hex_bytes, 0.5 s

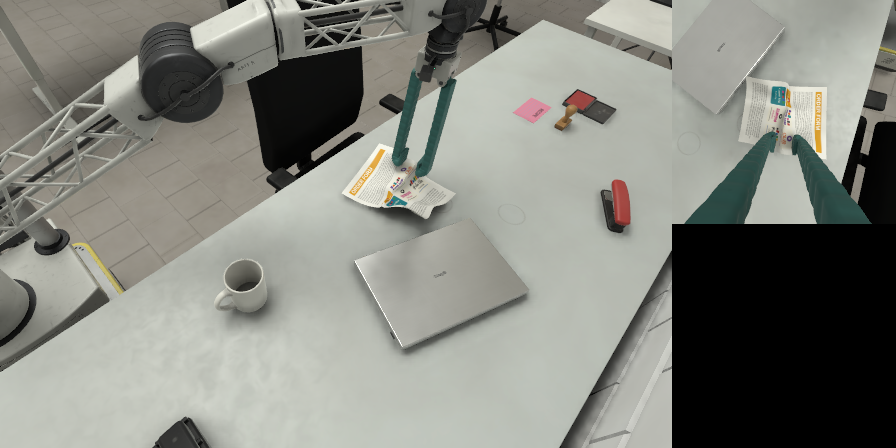R 231 722 772, 0 100 0, -82 0 58, 42. Camera 1535, 3 79 61, 100 -4 0

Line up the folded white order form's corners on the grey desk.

7F7801944800800800C80
